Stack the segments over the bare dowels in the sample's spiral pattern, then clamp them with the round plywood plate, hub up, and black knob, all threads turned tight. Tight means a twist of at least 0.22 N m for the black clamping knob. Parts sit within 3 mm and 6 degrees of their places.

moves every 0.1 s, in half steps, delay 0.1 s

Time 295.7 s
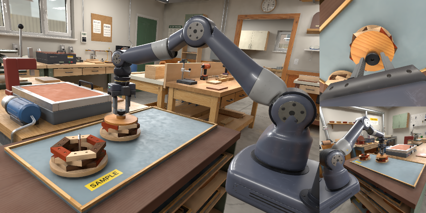C515 R466578477500600499580500560047e535491438

R502498499500502500460
R502498499500502500460
R503498500500500500460
R503498500500500500490
R503498500500524500490
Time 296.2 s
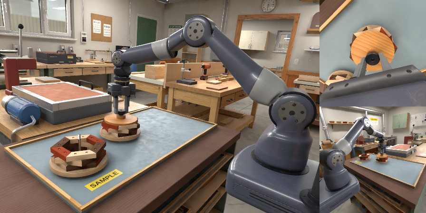C515 R465578477501600499582500558039e535491438

R503500500500566500490
R503500500500596500500
R503500500498606501500
R503500500498608501500
R503500500498606501500
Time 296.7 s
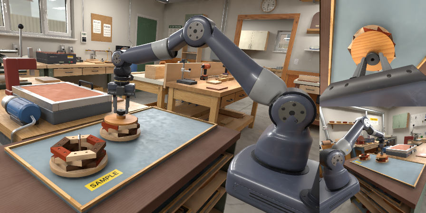C515 R465578477500600499598500481039e535491438

R503500500498606501500
R503500500498606501500
R503500500501608502500
R503500500501608502500
R504500499500606503500
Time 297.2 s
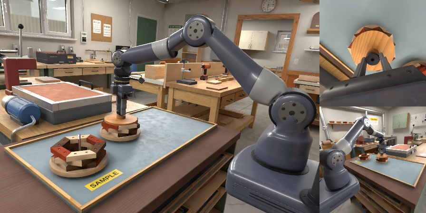C515 R465578477499600500527500404039e535491438

R504500499498606501500
R504500499500606500500
R504500499500606500500
R504500499500606500500
R504500499498606501500
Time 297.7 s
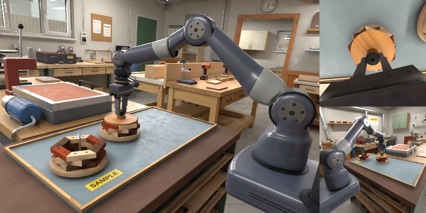C515 R465578478499600501441500419039e535490438

R504500499498608501500
R504500499498606501500
R503500497498604501500
R503500497498606501500
R503500497498606501500
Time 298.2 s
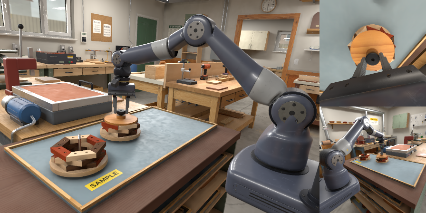C515 R465578478501600502400501507039e534491438

R503500497498606504500
R503500497500606503500
R503500497500606503500
R503500497500606503500
R502500499500608503500
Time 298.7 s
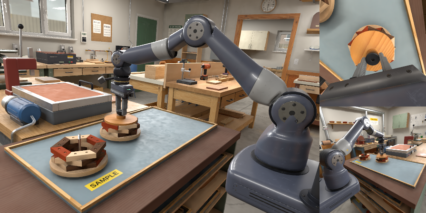C515 R466578478501600501453500588039e534491438

R502500499498606501500
R502500499500606500500
R502500499500582500500
R502500499500540500500
hold
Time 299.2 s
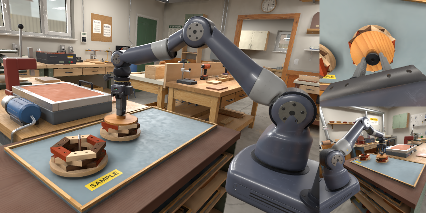C515 R466578477502600500528500596039e534492438

hold
R502500499501500502510
R502500499501500502508
hold
R503496500
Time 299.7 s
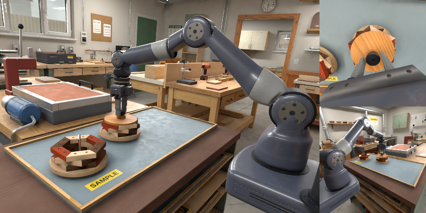C515 R465579477501600500529500596047e534492438

R503496500500492500500
R503498500500452500500
R503498500500412500500
R503498500500394500500
R503498500500390500500
